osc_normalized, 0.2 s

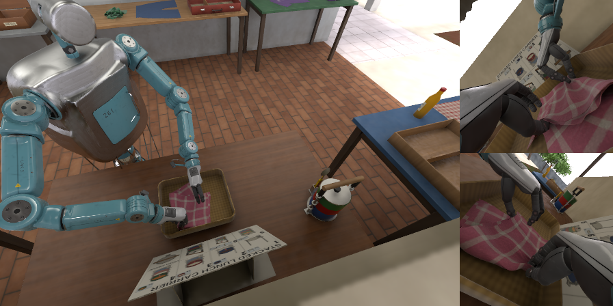R 536 -269 827, 0 -1 -100, 88 48 0, 0, tips 16 34 124, 22 48 125, 2 46 125. L 566 -148 835, 35 -40 -85, -56 64 -53, 30, tips 15 -24 125, 21 -69 126, 4 -69 125. Base. Camera 824 -481 1664, -21 58 -79, 94 35 1

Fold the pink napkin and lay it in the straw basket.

[0.000, 0.000, 0.000, 0.000, 0.000, 0.000, 1.00, 0.000, 0.000, 0.000, 0.000, 0.000, 0.000, 0.000, 0.000, 0.000, 0.000, -0.003, -0.001, 0.000, 0.000, 0.000, 0.37, 0.000, 0.000, 0.000, 0.000, 0.000, 0.000, 0.000, 0.000, 0.000, 0.000, 0.000, 0.000]
